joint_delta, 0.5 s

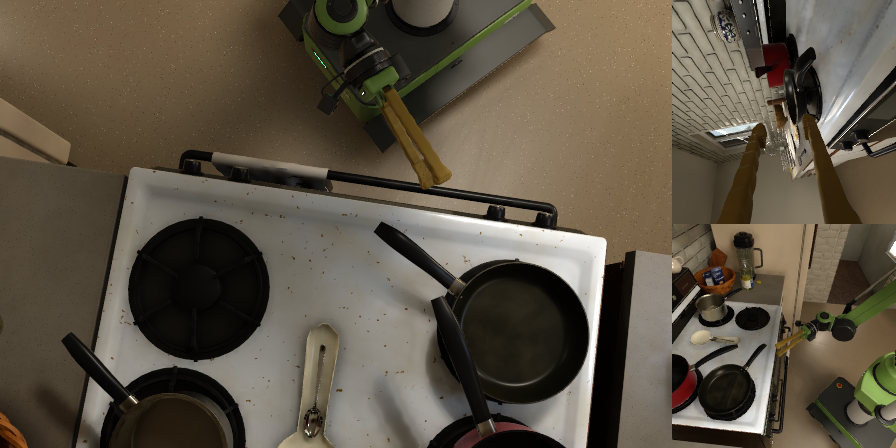R joints -28 14 152 80 58 1, 455 458 132, 8 99 -15, 5 -15 -99, 55. Torso joints 174. Camera 680 538 1083, -8 -11 -99, -81 59 0

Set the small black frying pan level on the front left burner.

done
